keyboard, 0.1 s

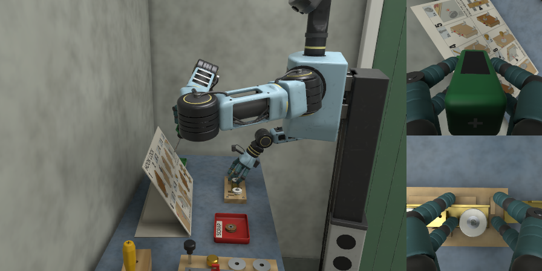R 138 659 1316, -54 84 3, 5 -1 100, 46, tips 18 -31 131, 19 31 131, -19 32 131, -19 -31 131. L -59 345 1100, -30 86 40, 67 49 -55, 35, tips 18 26 130, 19 -25 130, -19 -24 130, -19 24 130. Base. Camera 706, 0 33 94, 100 -1 0

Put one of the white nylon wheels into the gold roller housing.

R> r6 L> x15
